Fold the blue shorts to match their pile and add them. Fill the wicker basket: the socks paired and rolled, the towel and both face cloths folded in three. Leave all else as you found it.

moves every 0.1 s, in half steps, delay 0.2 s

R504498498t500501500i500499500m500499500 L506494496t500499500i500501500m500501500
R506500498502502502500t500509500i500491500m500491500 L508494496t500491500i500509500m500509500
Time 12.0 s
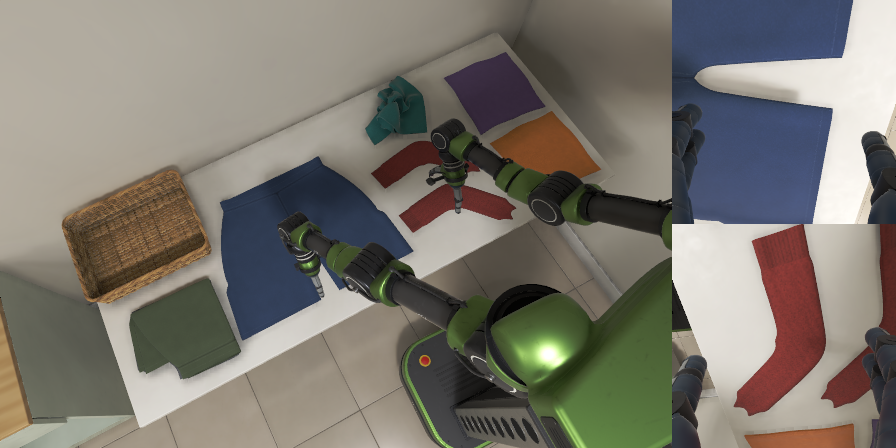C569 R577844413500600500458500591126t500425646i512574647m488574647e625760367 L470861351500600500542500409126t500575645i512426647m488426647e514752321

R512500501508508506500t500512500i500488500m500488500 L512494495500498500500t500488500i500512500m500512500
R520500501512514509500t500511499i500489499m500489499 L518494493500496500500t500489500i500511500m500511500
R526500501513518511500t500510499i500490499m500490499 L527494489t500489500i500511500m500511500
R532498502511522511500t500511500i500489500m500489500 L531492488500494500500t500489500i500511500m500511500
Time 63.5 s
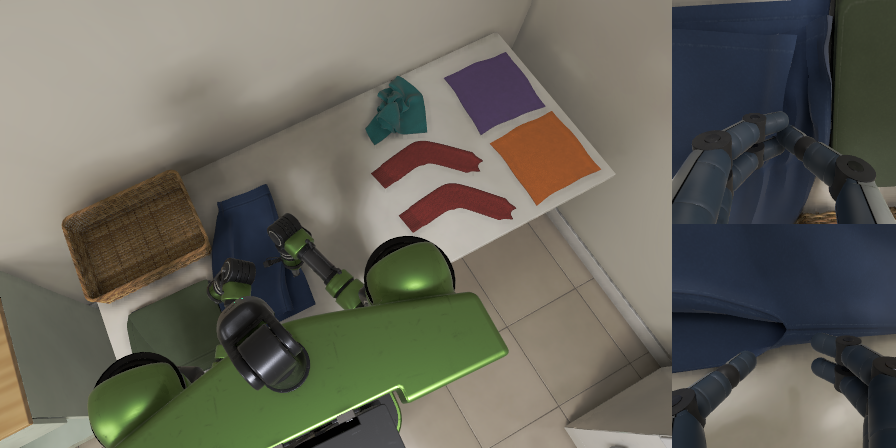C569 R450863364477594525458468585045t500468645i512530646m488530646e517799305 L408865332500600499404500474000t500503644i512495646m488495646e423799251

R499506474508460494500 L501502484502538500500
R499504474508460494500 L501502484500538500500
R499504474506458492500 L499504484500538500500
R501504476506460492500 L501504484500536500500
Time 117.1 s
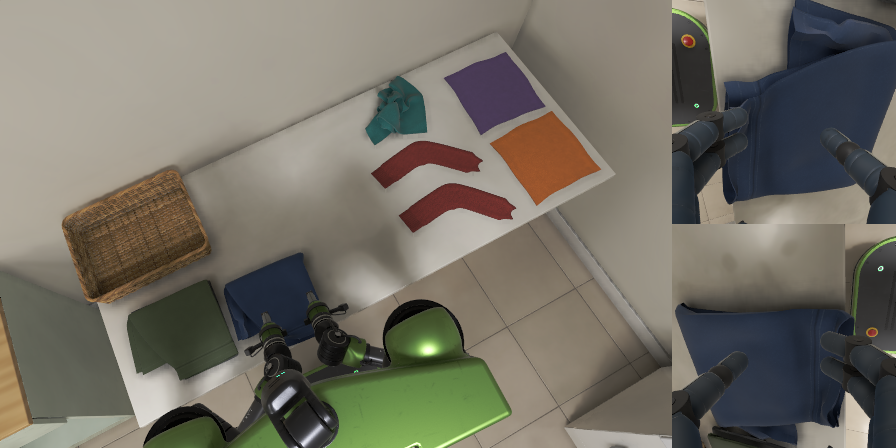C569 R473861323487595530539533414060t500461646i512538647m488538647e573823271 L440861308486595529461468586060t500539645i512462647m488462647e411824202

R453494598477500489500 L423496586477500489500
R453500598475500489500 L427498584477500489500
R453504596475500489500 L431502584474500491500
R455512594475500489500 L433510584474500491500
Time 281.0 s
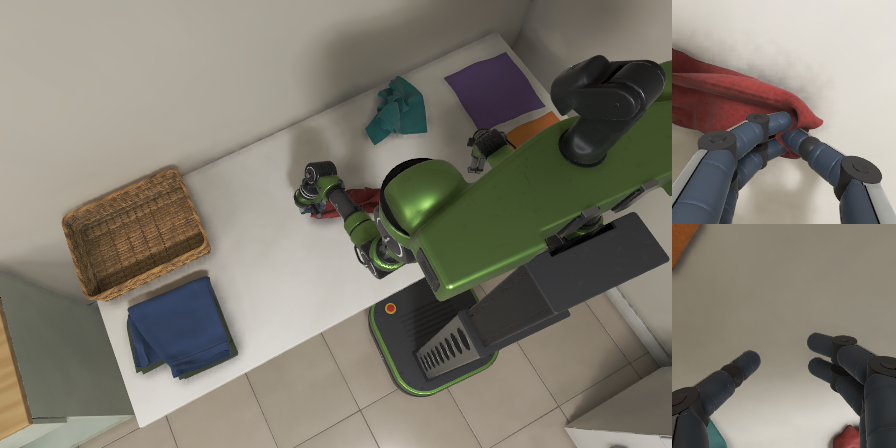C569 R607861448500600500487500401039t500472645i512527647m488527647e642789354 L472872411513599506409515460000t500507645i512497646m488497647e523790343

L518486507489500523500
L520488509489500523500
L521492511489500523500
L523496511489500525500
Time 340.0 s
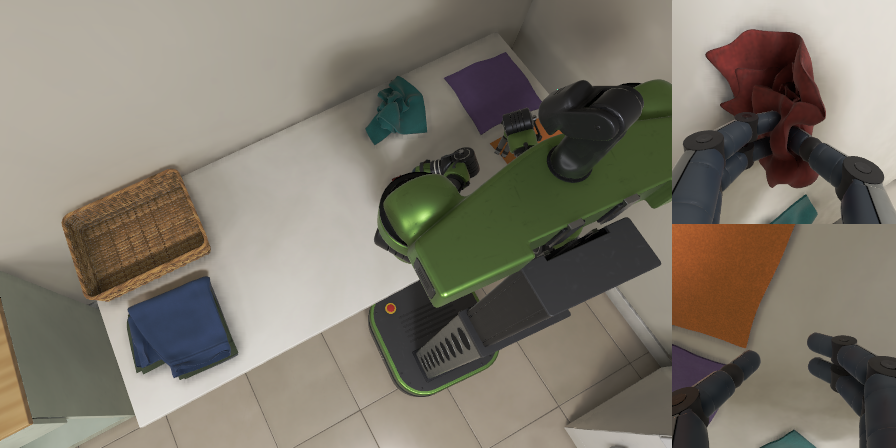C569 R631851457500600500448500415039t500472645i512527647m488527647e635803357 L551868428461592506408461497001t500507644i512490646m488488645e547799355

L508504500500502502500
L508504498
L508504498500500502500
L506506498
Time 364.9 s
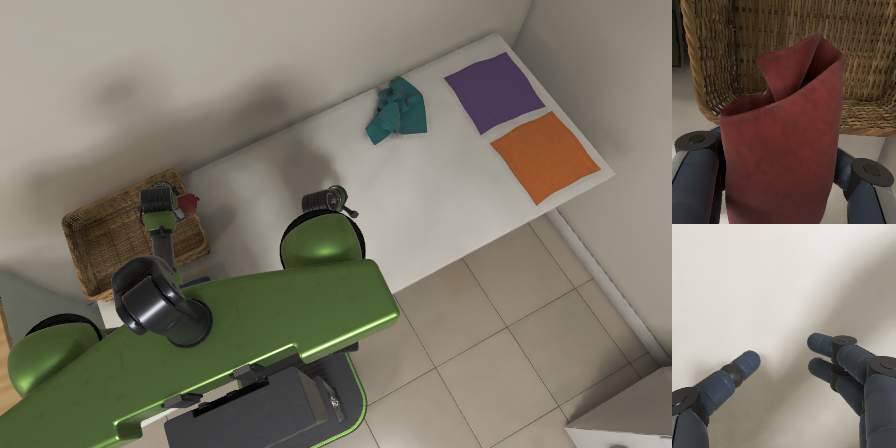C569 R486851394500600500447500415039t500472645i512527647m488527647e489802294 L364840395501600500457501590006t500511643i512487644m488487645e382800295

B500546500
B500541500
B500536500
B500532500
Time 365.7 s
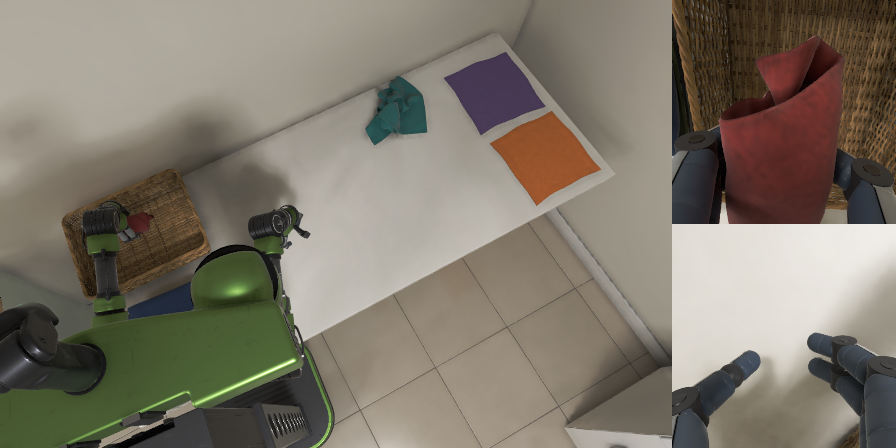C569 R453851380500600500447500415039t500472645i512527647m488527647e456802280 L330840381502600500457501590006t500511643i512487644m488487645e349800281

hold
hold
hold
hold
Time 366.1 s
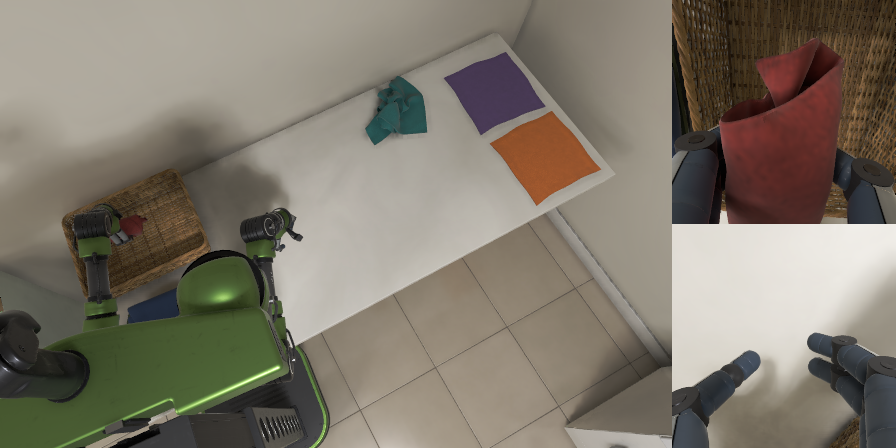C569 R449851378500600500447500415039t500472645i512527647m488527647e452802278 L326840379502600500457501590006t500511643i512487644m488487645e345800279

hold
hold
hold
hold
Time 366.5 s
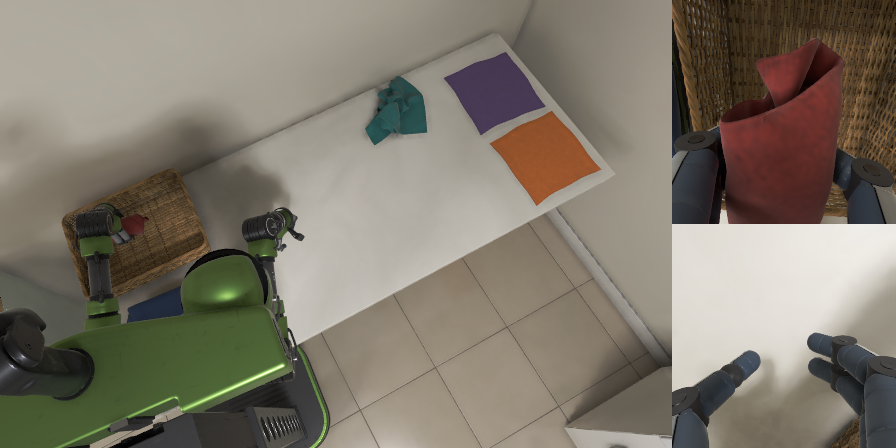C569 R450851378500600500447500415039t500472645i512527647m488527647e452802278 L327840379501600500457501590006t500511643i512487644m488487645e345800279

hold
L502510496
L502524492
L505544486
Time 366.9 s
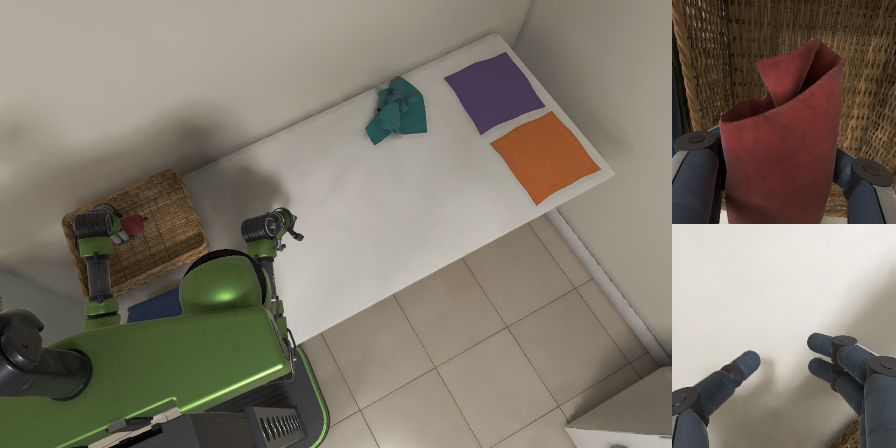C569 R450851378500600500447500415039t500472645i512527647m488527647e452802278 L327840379501600500457501590006t500511643i512487644m488487645e345800279

L507560484500500502500
L507570482
L507574486502500502500
L505574488
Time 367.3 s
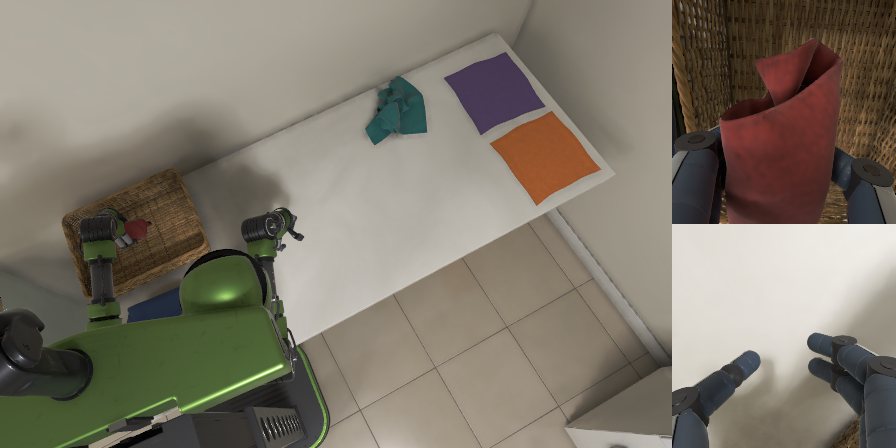C569 R450851378500600500447500415039t500472645i512527647m488527647e452802278 L328847378501600499457501590006t500511643i512487644m488487645e345800277

L503574490
L502574492
L502574492
L502574494
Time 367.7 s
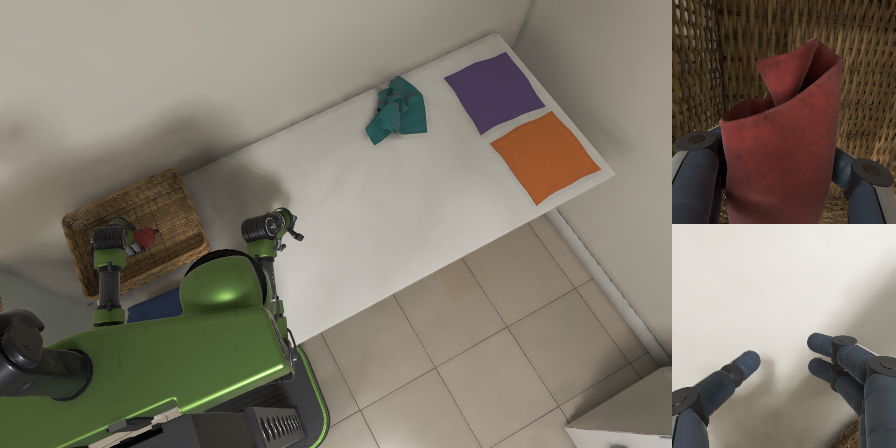C569 R450851378500600500447500415039t500472645i512527647m488527647e452802278 L329860376500600500457500590006t500511643i512487644m488487645e346801274

L500572494
L500560496
L500544498
L500524498
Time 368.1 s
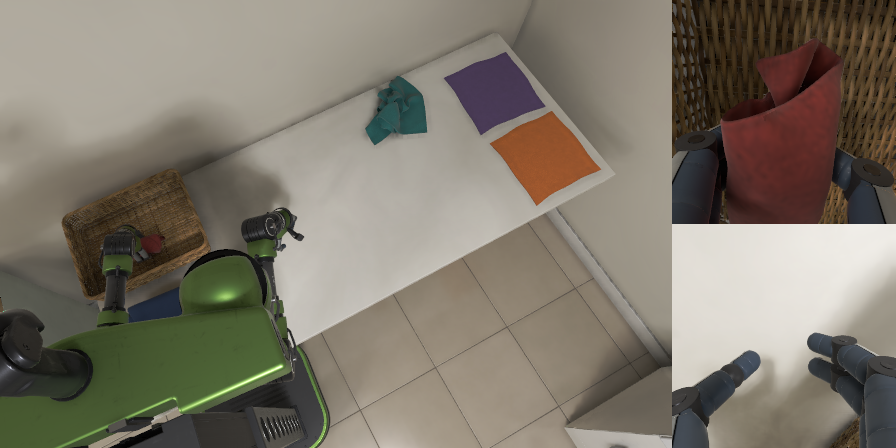C569 R450851378500600500447500415039t500472645i512527647m488527647e452802278 L329874375500600500457500590006t500511643i512487644m488487645e346801275

hold
hold
hold
hold
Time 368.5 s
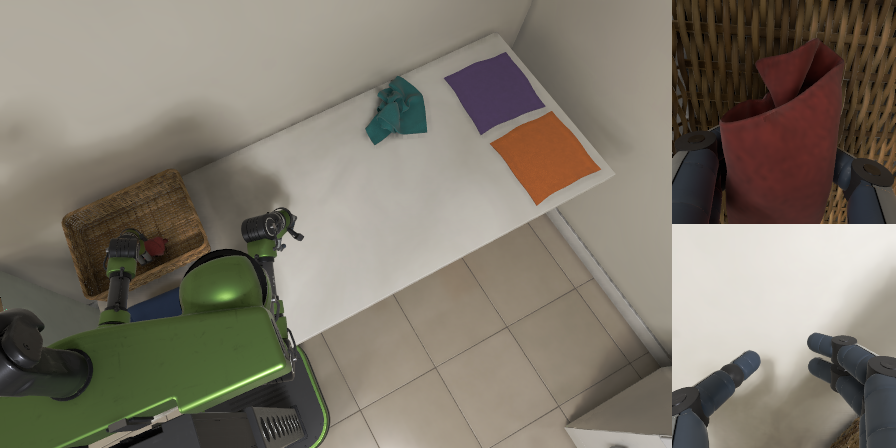C569 R450851378500600500447500415039t500472645i512527647m488527647e452802278 L329880375500600500457500590006t500511643i512487644m488487645e346801276

hold
hold
hold
L498498500
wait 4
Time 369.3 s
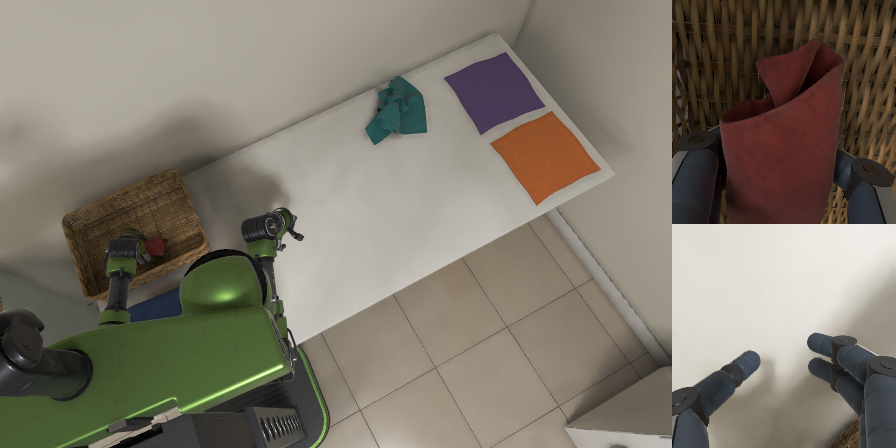C569 R450851378500600500447500415039t500472645i512527647m488527647e452802278 L329880375500600500457500590006t500511643i512487644m488487645e346801276

L500498498500500500500t500479488i500517493m500518492
Lt500497498i500500499m500501499
Lt500525504i500476503m500476503
Lt500539503i500466502m500467502
L500500498t500540501i500465500m500465500
Lt500521499i500481499m500480499
Lt500506499i500493499m500492499
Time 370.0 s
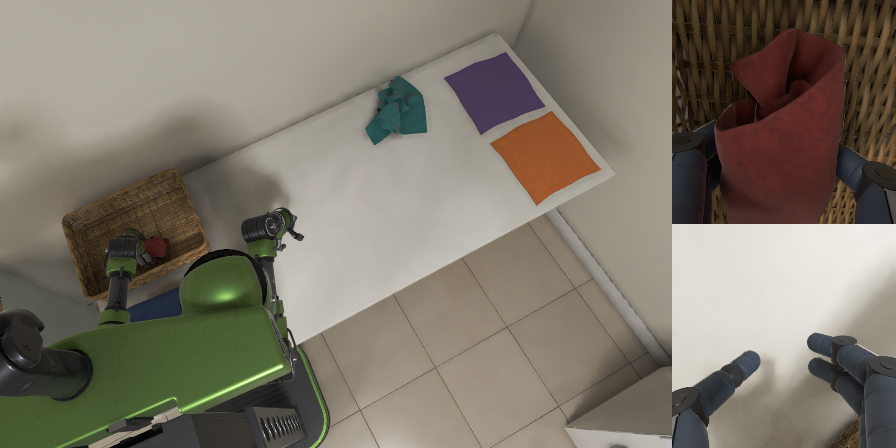C569 R450851378500600500447500415039t500472645i512527647m488527647e452802278 L329879375500600500457500590045t500531646i512469647m488469648e346801276

Li500499500
L500498498
Lt500499500
hold
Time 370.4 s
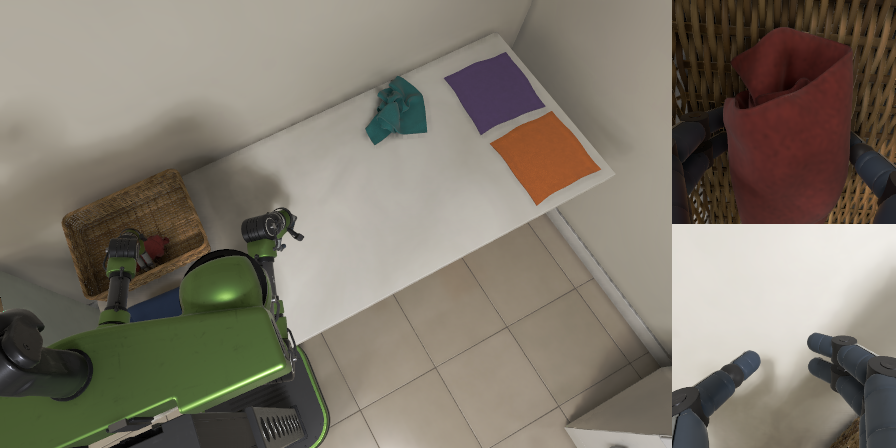C569 R450851378500600500447500415039t500472645i512527647m488527647e452802278 L329880375500600500457500590084t500551645i512451646m488450647e345800276

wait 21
L500498500t500506500i500494500m500494500
L498498502t500509500i500491500m500491500
hold
L498500502
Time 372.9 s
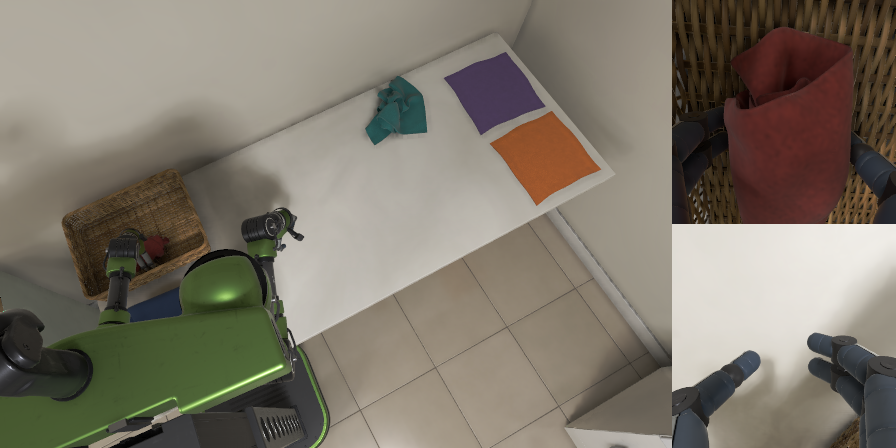C569 R450851378500600500447500415039t500472645i512527647m488527647e452802278 L329880375500600500457500590089t500554645i512447647m488447647e345800276

L498498502t500502500i500498500
L498498504
hold
L500496500
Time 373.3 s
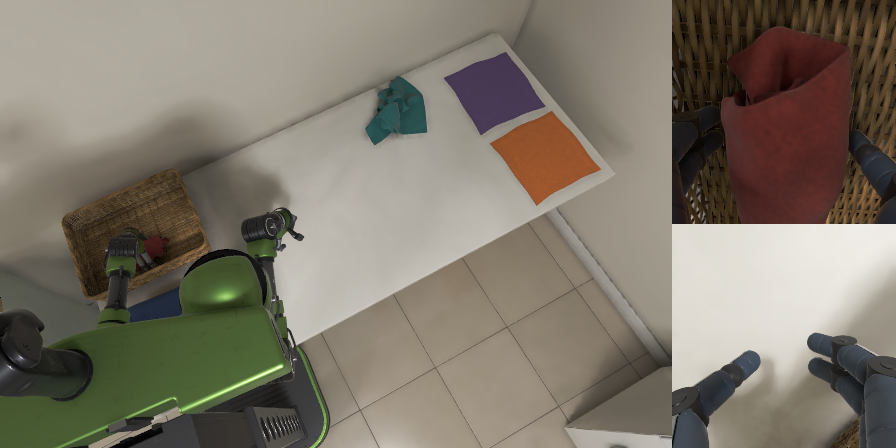C569 R450851378500600500447500415039t500472645i512527647m488527647e452802278 L328880376500600500457500590101t500560645i512442647m488442647e345800277

L500488498
L500476498
L500460500
L500446500
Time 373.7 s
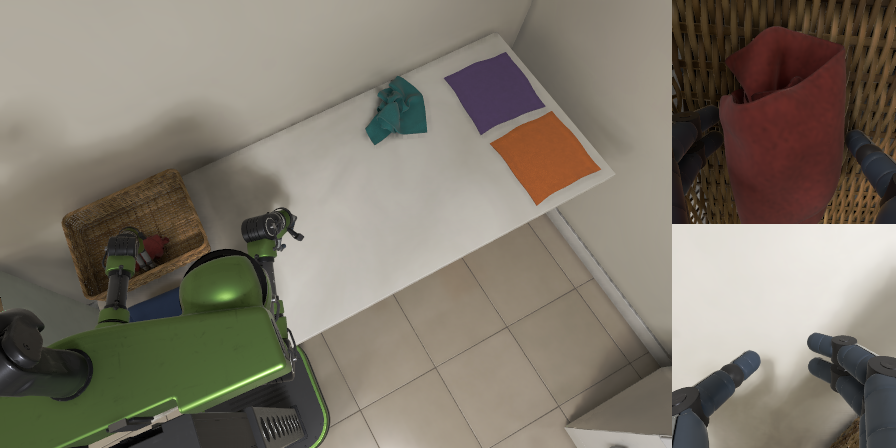C569 R450851378500600500447500415039t500472645i512527647m488527647e452802278 L328879376500600500457500590102t500560645i512441647m488442647e345800277

L500436498500498500500
L500432496500496500500
L502432496500492500500
L504432496498490500500
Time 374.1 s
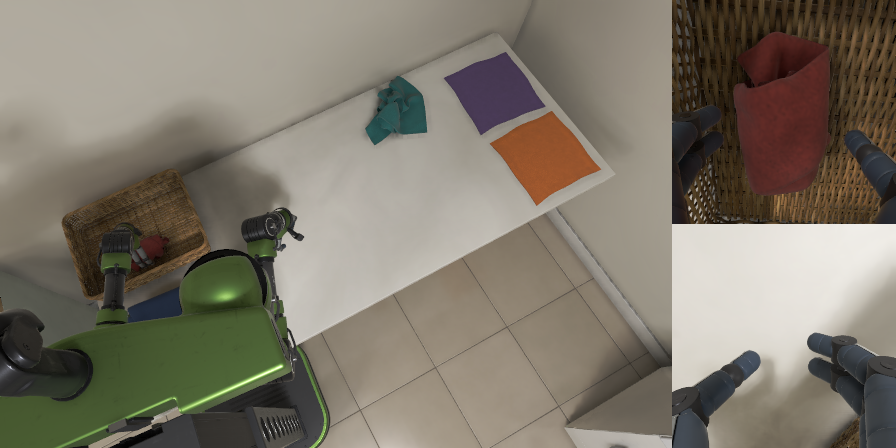C569 R450851378500600500447500415039t500472645i512527647m488527647e452802278 L328869376500600500456500590102t500560645i512441647m488442647e345801275

L506432494498490500500
L506432492500490500500
L509432488500490500500
L509434488500490500500
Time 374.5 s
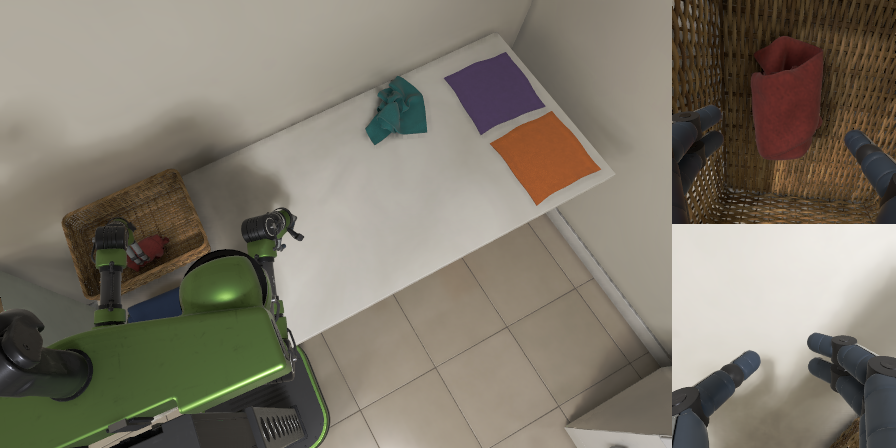C569 R450851378500600500447500415039t500472645i512527647m488527647e452802278 L329857376500600500451500587102t500560645i512441647m488442647e346801274

L509446488498490500500
L506460492
L504478494
L502490498500498500500
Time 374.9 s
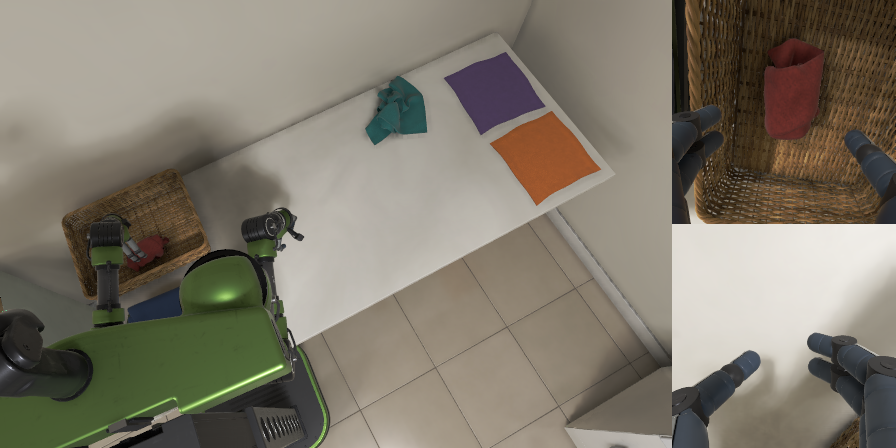C569 R450851378500600500447500415039t500472645i512527647m488527647e452802278 L330846374500600500446500584102t500560645i512441647m488442647e346801273

hold
hold
hold
R500496498 L498498500500496500500t500491500i500508500m500508500
R498492498 L496498506500490500500t500487500i500512500m500512500
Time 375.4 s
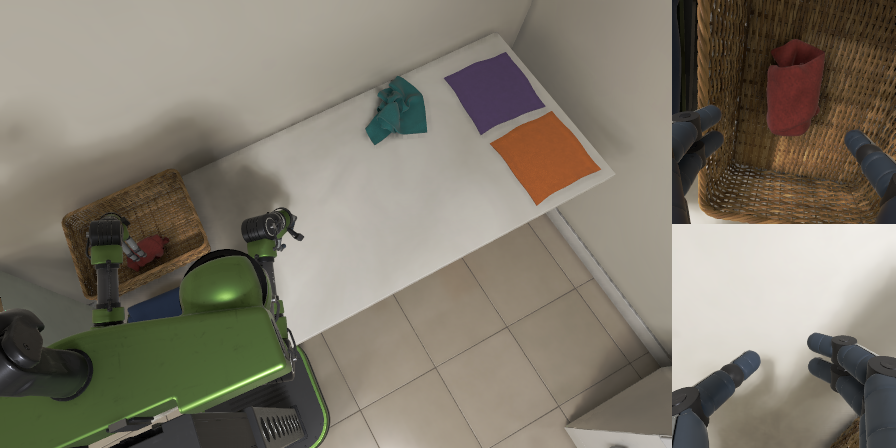C569 R450851378500600500447500415039t500472645i512527647m488527647e452802278 L331845374500600500445500583102t500560645i512441647m488442647e347801274

R498488498500498500500 L493498512500484500500t500488500i500512500m500512500
R498484498500496500500 L493498516500478500500t500497500i500503500m500502500
R496482498500496500500 L491500520500470500500t500485499i500511500m500511500
R496478498500496500500 L489500521500464502500t500497500i500502500m500502500
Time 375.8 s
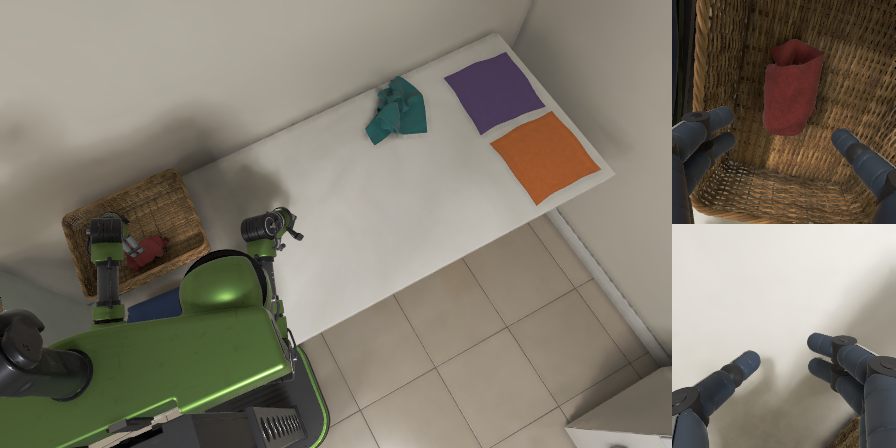C569 R449850378500600500448500415039t500472645i512527647m488527647e452802278 L330845375500600500439500580078t500548645i512452647m488453647e347801276

R494476498500494500500 L489498525502460502500t500485498i500512499m500512499
R494474498 L489498525500458500500t500503500i500499500m500499500
R494472498500494500500 L488500527500458500500i500499500m500499500
R494472498 L488500527500458500500t500507501
